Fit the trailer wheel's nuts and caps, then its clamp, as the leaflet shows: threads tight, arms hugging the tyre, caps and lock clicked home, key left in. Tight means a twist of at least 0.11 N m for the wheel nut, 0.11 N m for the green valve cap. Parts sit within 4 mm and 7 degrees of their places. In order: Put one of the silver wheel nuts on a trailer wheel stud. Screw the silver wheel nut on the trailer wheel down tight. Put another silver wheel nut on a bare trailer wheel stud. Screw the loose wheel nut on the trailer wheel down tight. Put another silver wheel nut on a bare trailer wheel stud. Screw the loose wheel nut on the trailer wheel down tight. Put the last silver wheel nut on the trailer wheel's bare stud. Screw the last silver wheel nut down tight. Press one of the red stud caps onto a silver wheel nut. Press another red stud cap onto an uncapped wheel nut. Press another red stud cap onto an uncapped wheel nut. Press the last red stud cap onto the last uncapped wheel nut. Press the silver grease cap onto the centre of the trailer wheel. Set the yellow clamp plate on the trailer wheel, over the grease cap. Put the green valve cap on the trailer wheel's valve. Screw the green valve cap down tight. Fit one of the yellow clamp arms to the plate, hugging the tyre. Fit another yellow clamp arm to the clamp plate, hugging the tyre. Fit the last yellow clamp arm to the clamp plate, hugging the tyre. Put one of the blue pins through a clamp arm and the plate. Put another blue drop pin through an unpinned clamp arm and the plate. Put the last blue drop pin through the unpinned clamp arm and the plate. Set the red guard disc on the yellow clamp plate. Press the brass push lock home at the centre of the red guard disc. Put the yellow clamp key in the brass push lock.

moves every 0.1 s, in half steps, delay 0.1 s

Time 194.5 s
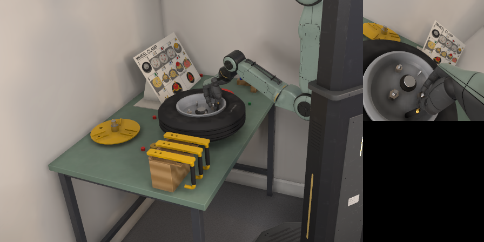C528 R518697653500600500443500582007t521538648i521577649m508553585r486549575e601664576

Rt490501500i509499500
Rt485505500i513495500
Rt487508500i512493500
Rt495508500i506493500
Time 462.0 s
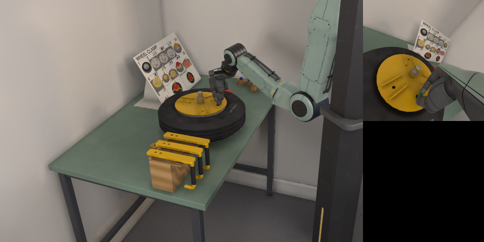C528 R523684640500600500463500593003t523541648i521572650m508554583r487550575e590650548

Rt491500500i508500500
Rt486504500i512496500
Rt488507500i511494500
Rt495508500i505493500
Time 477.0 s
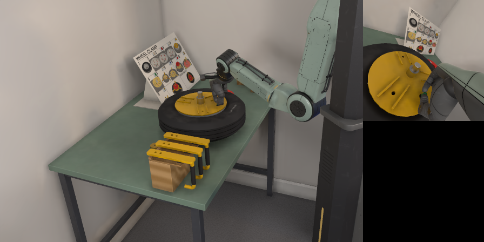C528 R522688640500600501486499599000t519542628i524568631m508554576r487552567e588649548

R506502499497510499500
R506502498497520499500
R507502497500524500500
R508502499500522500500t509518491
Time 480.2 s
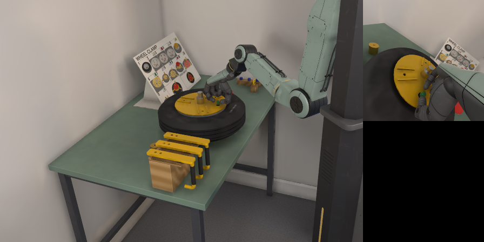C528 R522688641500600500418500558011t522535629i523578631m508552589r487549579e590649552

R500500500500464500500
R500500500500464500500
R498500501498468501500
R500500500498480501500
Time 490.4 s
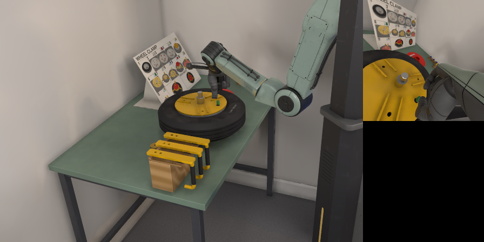C528 R522680640500600500528500596011t522535628i523578630m508552589r487548579e579647555

Rt501497505i499504506m500500505
Rt501484516i499518517m499506526
Rt500468520i501534519m497533551
Rt500461513i504537510m500560550
Rt498470502i507525500m502562528
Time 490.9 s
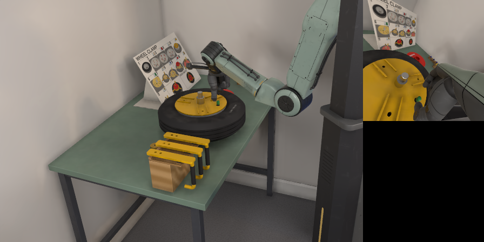C528 R522680640500600500528500596061t522509648i523608651m505571634r487548580e579647555

Rt497485498i507511498m503539507
Rm501517500
hold
R498498501t500502500i500498500m500497500
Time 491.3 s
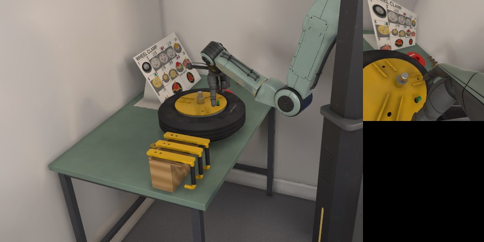C528 R522680640500600500528500596115t520487648i530624650m508623650r487548580e579647555

R488492503500506500500t500505501i500494500m500492500
R479484502500512500500t500508501i500492500m500490500
R476482504500514500500t500510501i500492499m500490500
R477486503500512500500t500510500i500491499m500490500
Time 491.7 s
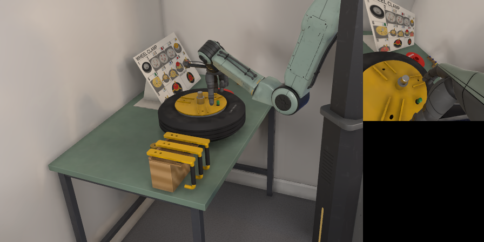C528 R519677641500600500533500594102t519494649i530615650m508615650r487548580e574646558

R487492501500508500500t500510500i500491500m500489500
Rt500510500i500490500m500489500
Rt500511500i500490500m500489500
Rt500511500i500489500m500490500
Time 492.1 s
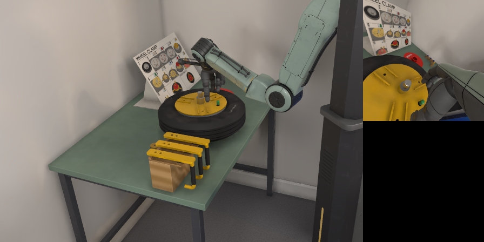C528 R516676641500600500538500592078t520506649i530604650m508603650r487548580e572645559

Rt500510500i500490500m500490500
R500496500t500510500i500495500m500495500
R500486500t500508500i500495500m500495500e500488500
R500472500t500502500i500496500e500470500
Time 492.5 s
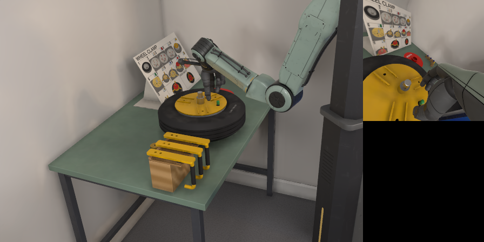C528 R516675641500600500538500593051t519521649i530592650m508591650r487548580e572644559

R500460500t500499500i501500500m500499500e500458500
R500450500t500505499i500498499m500497499r500500499e498456501
R500448500t500501500i500499500m501500500r500500501e499458503
R500454500t500502500m500499500r500501500e498460501
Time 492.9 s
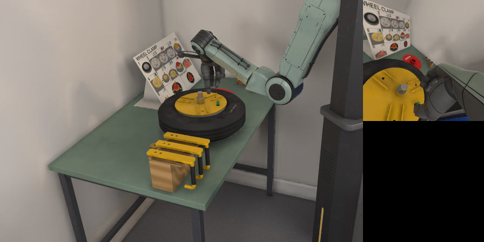C528 R516665641500600500538500593044t520524648i531589649m508587649r487548579e572634559

R500462500t500499500m500501500r500500501e500460500
R500460500m500501500e500460500
R502460499e500460500
R500460500e500460500
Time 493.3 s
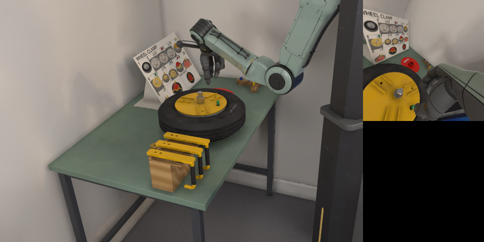C528 R516657641500600500538500593045t519524649i531588650m508588649r487548580e572628559

R500462500r500500499e500460500
R500468500e502460499
R500480500e504468498
hold
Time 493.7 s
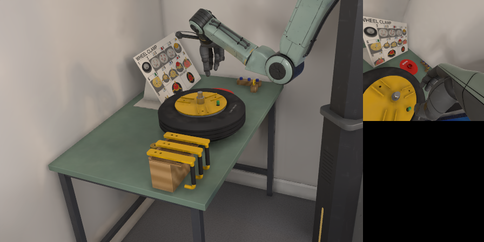C528 R516648641500600500538500593045t519524648i531588650m508588650r487548580e572617559

hold
hold
hold
hold
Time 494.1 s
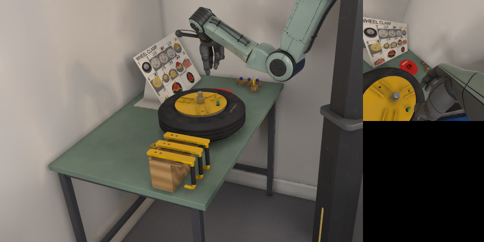C528 R516648641500600500538500593045t519524648i531588650m508588650r487548579e572617559

B494500504
B484500511
B472500518
B461499525
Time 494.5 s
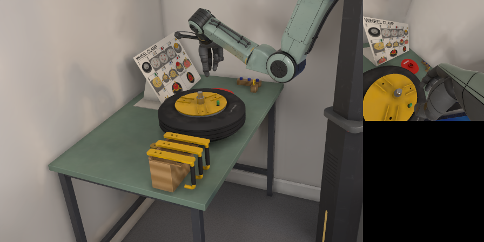C528 R515649635500600500536500593045t519524648i531588650m508588650r487548579e573617555

B453499531
R501496493 B448498534
B446498536
B446498535
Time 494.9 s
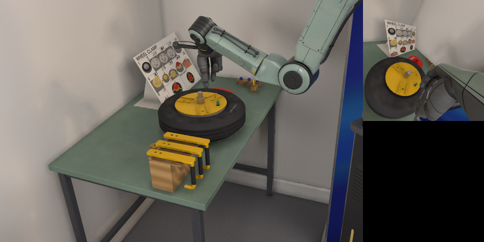C528 R512648601500600500525500597045t519524648i531588650m508588650r487548579e578617527

B450499533
B456499529
B465499524
B476499516
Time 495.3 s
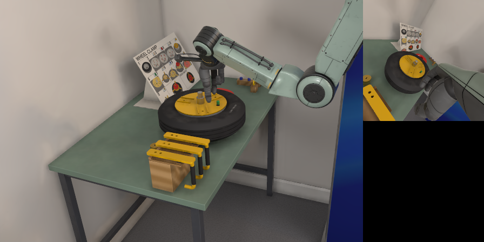C528 R512648573500600501516499599045t519524648i531588650m508588650r487548579e585617507

R499504507 B488500507
hold
hold
hold
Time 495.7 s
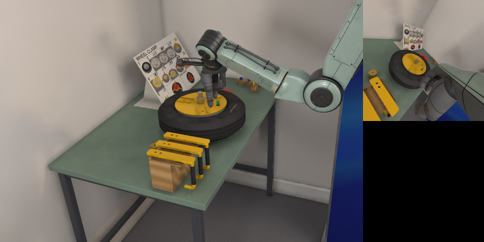C528 R513648570500600500515500599045t519524648i531588650m508588650r487548579e586617504

hold
hold
hold
R499500503
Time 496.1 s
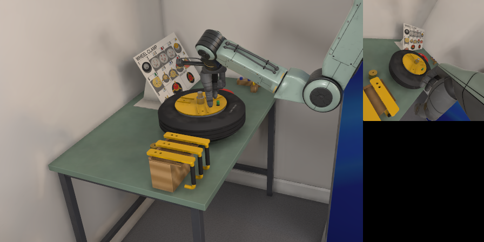C528 R512648570500600500515500599045t519524648i531588650m508588650r487548579e586617504

R499500503
hold
hold
R490518498500506500500
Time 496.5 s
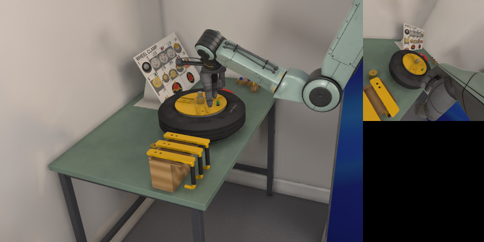C528 R512648570500600500515500599045t519524648i531588650m508588650r487548579e586617504

R477546497500512500500
R464566496500518500500
R456576495500522500500
R456578495500522500500
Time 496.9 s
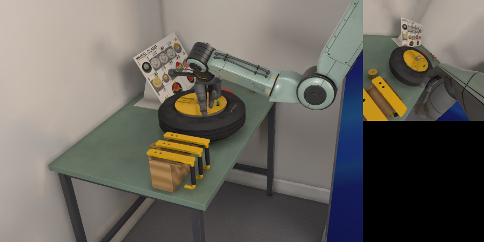C528 R506659569500600500525500597045t519524648i531588650m508588650r487548579e582616504

R461572495501520502500
R465564495501520502500
R470556495500518500500
R475544498500512500500
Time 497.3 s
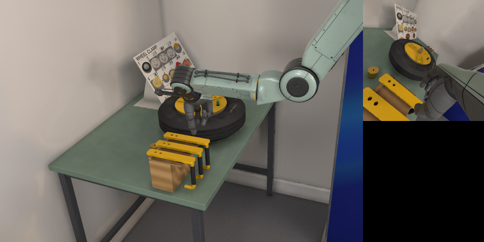C528 R497677568501600500542500591045t519524648i531588650m508588650r487548579e567608508

R487524499501506502500
R497506499
hold
hold
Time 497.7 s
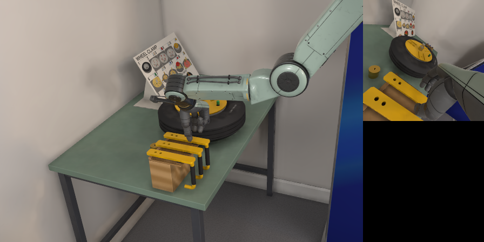C528 R495680568500600500545500590045t519524648i531588650m508588650r487548579e565607509

hold
hold
R502508504
R504516505
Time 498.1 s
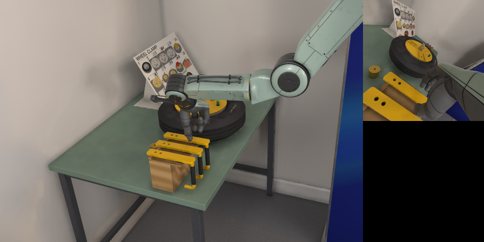C528 R496680568500600500544500590045t519524648i531588650m508588650r487548579e565607509

R505518507498502501500
R505518507
R502518506500500500500
R501518502t500501500i500498500m500499500
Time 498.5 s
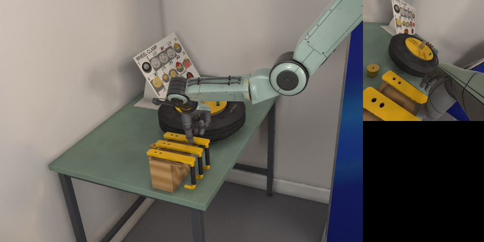C528 R497685570500600500545500589045t519524648i531588650m508588650r487548579e564606510

R500514500t500505500i500495500m500496500
R501512497i500495500m500496500
Rt500504500i500495500m500496500
R500502500t500503500i500495500m500496500
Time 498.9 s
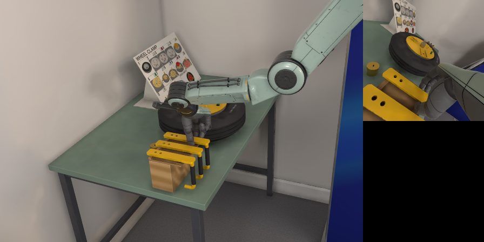C528 R497687569500600500545500589036t520529648i531583650m508584650r487548579e563605510

Rt500503500i500495500m500496500
Rt500504500i500495500m500496500
Rt500504500i500499500m500496500
Rt500499500m500496500
Rt500507499i500495499m500497499
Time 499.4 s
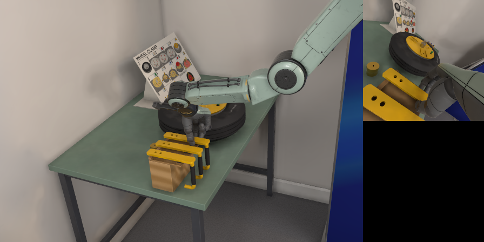C528 R497687570500600500545500589030t520530649i531580650m508579650r487548579e563605510

Rt502523493i499487496m499491496r500500497
Rt504537486i497480493m499484492r500500496
Rt504540484i497479493m499482492
Ri497478492r500500497
Rr500500497
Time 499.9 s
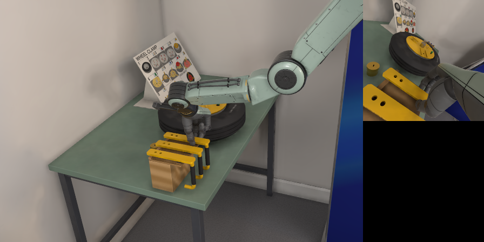C528 R496687570500600500545500589025t520533648i531578650m508578649r487548576e563605510

Rr500500497
R500494500r500501497
R502486499r500501497
R507474497
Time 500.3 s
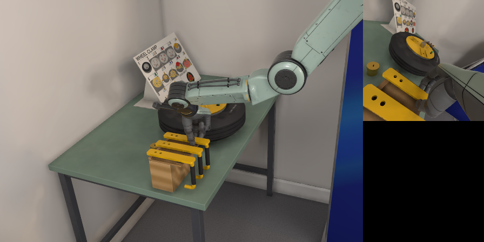C528 R497687569500600500545500589025t519533648i531578650m508578649r487549571e564606510

R518462492t505539484m499482492r500501497
R527444486
R533436486500498500500
R532442499500488500500r500502499
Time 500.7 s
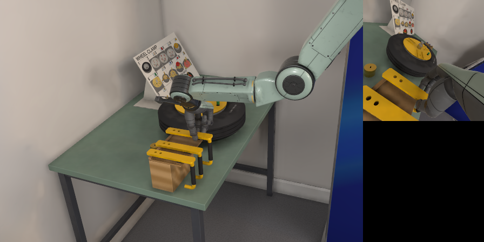C528 R501678567500600500545500589025t519533648i531578650m508578649r487550568e572611506

R532454514499478498500
R534456524499472498500
R536454528500468500500
R537454526502468499500
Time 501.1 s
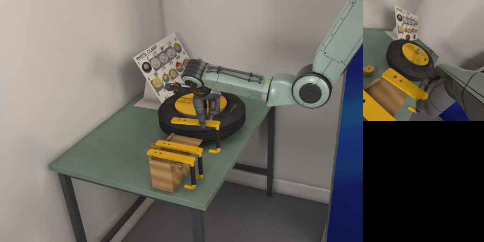C528 R507669570500600499531501595025t519533648i531578650m508578649r487552567e580615505

R536452524502468499500
R536452524500468500500
R535452526501468502500
R535454526500470500500
